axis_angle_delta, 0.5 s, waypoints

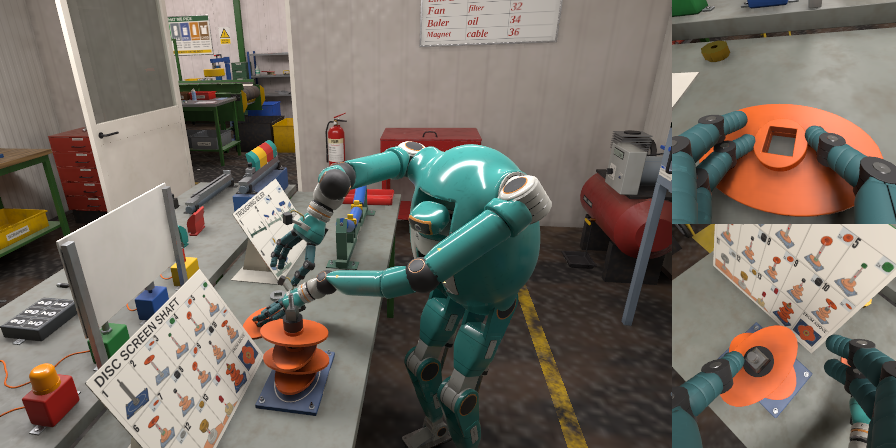R 633 81 1079, 58 -2 -82, 9 -99 9, 69, tips 0 -43 145, 12 43 147, -12 43 147. L 631 -172 806, 74 -45 -49, -59 -80 -15, 45, tips 0 27 147, 12 -39 147, -12 -32 149. Base. Camera 955 964 1580, -43 -82 -38, -88 47 -4

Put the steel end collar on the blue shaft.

right position: -3.2 -12.1 2.2; rotation: 0.02 -0.02 1.00 9.6; thumb: 0.0 0.0 0.0; index: 0.0 -0.1 0.0; middle: 0.0 0.0 0.1
left position: 0.0 0.1 -0.3; rotation: -0.17 0.95 0.27 0.5; gripper: 3.0; thumb: 0.0 -0.9 -0.2; index: 0.0 0.0 0.0; middle: 0.0 1.3 -0.2
base: 0.0 0.0 0.0
